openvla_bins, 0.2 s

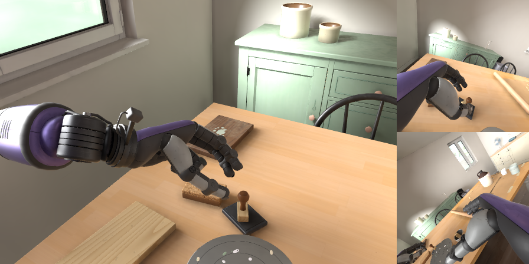R 130 306 201, -6 -27 96, 100 -6 5, 168, tips 26 -18 216, 37 182 218, 7 183 219, -22 184 213, -49 181 180. L 64 108 785, 77 62 10, -30 51 -81, 65, tips 26 -36 217, 42 -127 219, 11 -127 219, -17 -70 116, -37 -69 104. Camera 632, -3 -85 -52

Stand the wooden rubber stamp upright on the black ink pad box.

128 128 128 128 128 128 255 128 128 128 128 128 128 128 128 128 128 128 128 128 128 128 115 105 119 128 128 128 98 128 128 128 128 128 128 128 128 128 128 128 128 128 128 128
